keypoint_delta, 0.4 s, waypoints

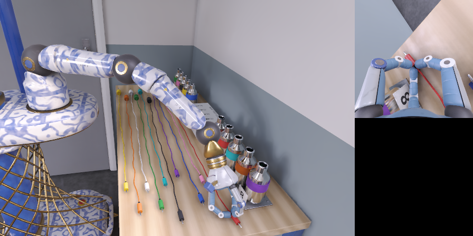R 195 551 445, 32 78 -54, -39 63 67, 8, tips 0 -12 131, 11 5 132, -10 5 132. Base. Camera 559, 3 47 88, 100 -6 0

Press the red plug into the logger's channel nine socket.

R499497500498505505504495494t500503499i495498497m505498497 B500500500
